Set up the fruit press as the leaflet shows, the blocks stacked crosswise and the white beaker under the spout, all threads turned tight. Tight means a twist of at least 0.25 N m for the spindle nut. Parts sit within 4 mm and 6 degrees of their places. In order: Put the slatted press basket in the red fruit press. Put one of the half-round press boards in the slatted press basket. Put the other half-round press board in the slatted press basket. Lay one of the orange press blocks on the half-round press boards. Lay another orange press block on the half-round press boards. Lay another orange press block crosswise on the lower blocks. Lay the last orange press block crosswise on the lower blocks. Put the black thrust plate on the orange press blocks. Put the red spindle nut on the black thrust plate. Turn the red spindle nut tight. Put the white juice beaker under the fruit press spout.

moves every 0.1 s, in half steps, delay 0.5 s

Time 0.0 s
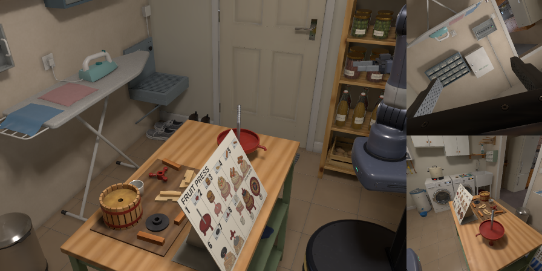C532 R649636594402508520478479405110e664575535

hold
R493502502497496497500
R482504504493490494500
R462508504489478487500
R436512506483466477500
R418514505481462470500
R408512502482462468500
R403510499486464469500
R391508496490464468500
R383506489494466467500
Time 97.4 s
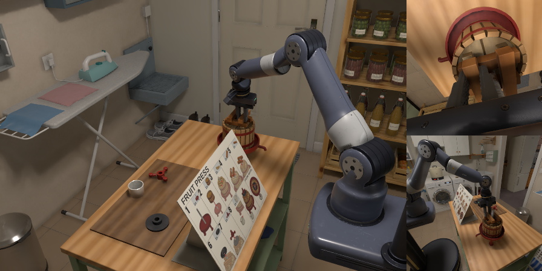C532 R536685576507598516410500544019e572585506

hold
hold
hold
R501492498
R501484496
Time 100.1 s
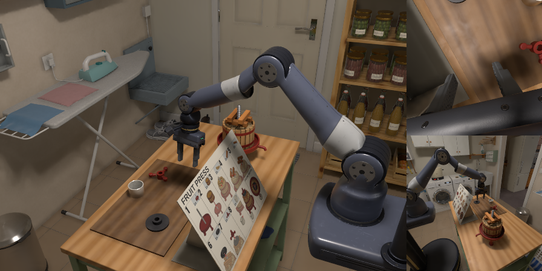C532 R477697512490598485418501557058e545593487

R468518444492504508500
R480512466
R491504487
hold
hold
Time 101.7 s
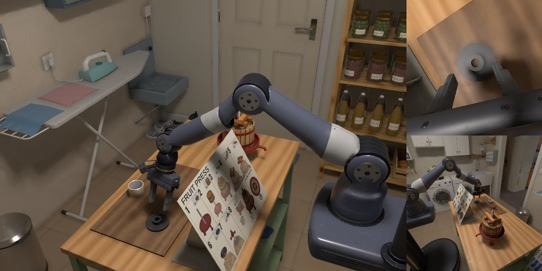C532 R455718480479594473422501562058e530611476

hold
R502498501
R502496501500500500460
R502498501500500500460
R502498501500500500460
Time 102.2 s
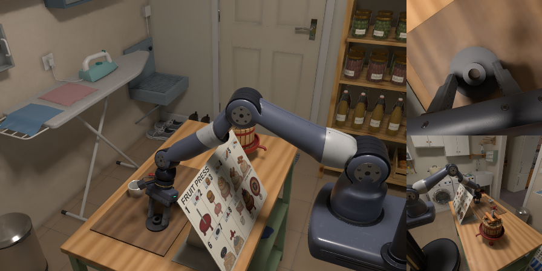C532 R454729479479594474422500562058e527618476

R502498501500500500460
R502498501500500500467
hold
R502498501499500502500
hold
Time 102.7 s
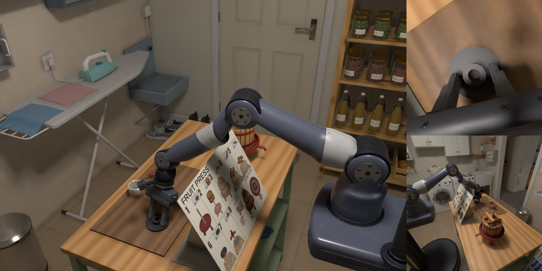C532 R453729479479594474422500562038e527618476

hold
hold
hold
hold
hold
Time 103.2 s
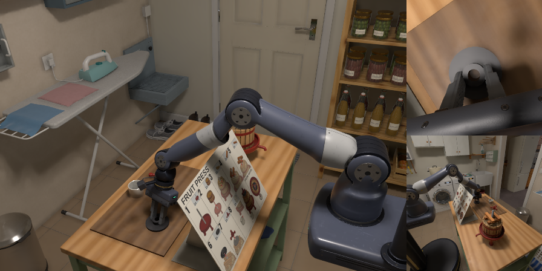C532 R453729479479594473422500563031e527618476

hold
R503498503
hold
hold
R501498502500500500500
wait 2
R502490501
R502482501
R503464505
R506452510
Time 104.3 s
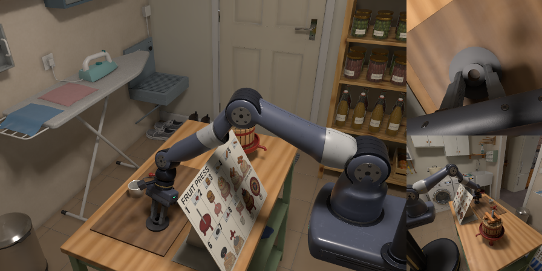C532 R454729479479594473422501563031e527618476

R513436528499502502500
R522432549500506500500
R530430574500514500500
R538432589500520500500
R546432597499526502500
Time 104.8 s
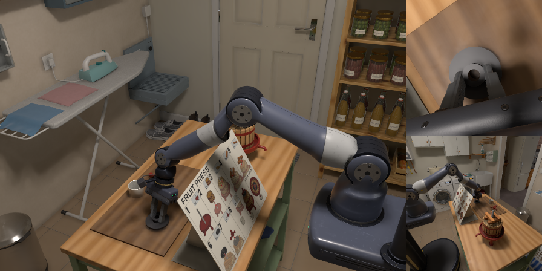C532 R454724480479594473422500563031e528613477

R550434598500532500500
R554434599500536500500
R556436598500536500500
R561438597500536500500
R563440596500536500500
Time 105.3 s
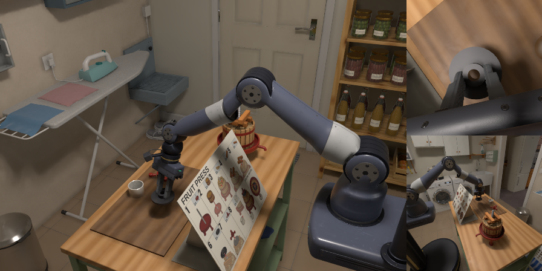C532 R461707497476594476430500572031e539600485

R568440595500536500500
R569442591500536500500
R571444591500536500500
R576446593500536500500
R579448590500536500500
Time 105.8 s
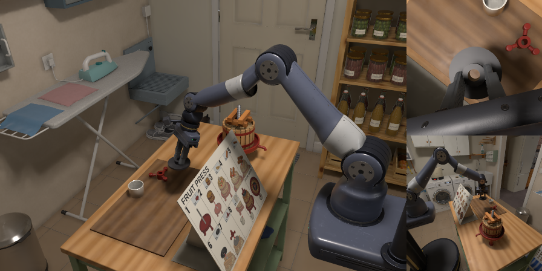C532 R476690524469594486458500591031e554588492

R580448586500536500500
R584448587502536499500
R587450585502536499500
R588454582500536500500
R588454580500536500500
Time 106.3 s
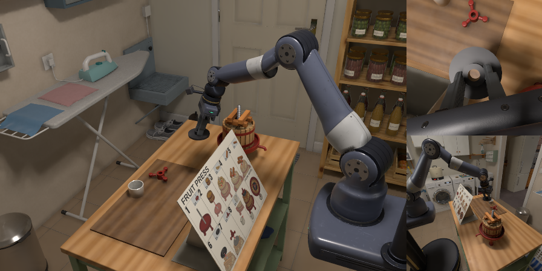C532 R495676549466594496491500600031e568581497

R583460570500532500500
R575466560500528500500
R555476542502520501500
R534484526502512501500
R514490510500506500500
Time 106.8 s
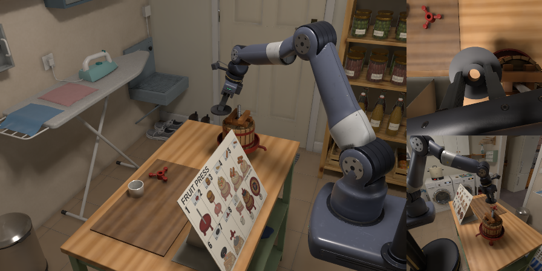C532 R518663572467594508525500597031e580577501

hold
hold
hold
hold
hold
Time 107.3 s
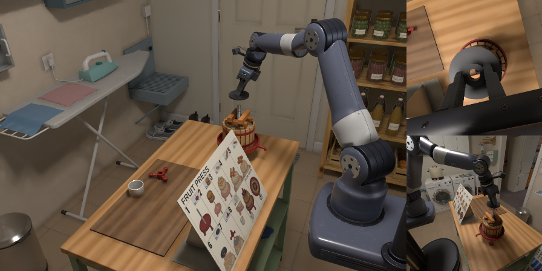C532 R533657585469594515543500590031e585577503

hold
R501496496
hold
R501496496
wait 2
R502510499
R502526499
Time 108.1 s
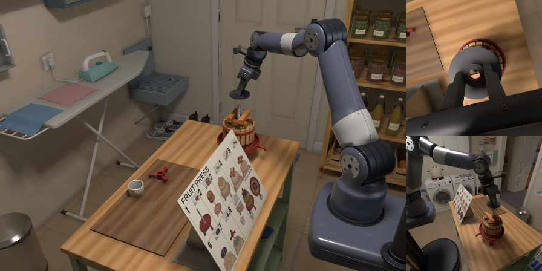C532 R533657585470594515544500590031e585577503

R501538498
R501540496501502502500
R501534496
R502522499500500500500
R502518499
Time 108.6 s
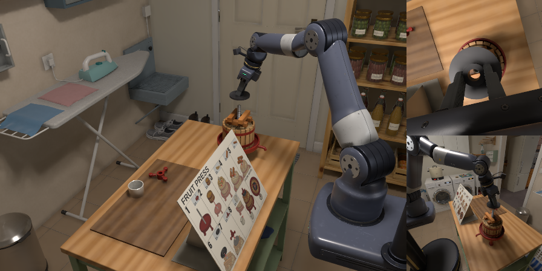C532 R533660584470594515544500590031e585577503

R502518499
R502524499
R502530499
R501532498
R501528498
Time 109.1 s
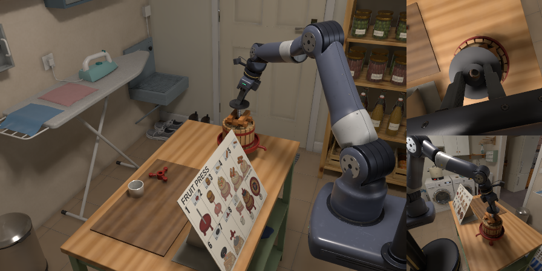C532 R533669584469594515544500590031e584579505

R501520498
R503510497
R502502499
hold
hold
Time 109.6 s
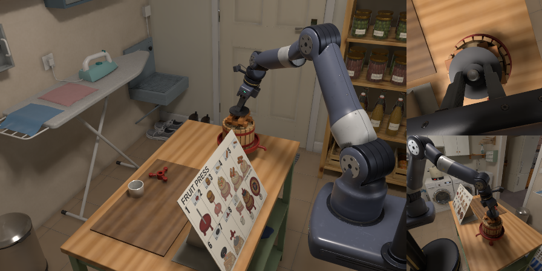C532 R533677584469594515544500590031e583582508

R502504499502500501515
hold
R501504498500500500500
hold
hold
hold
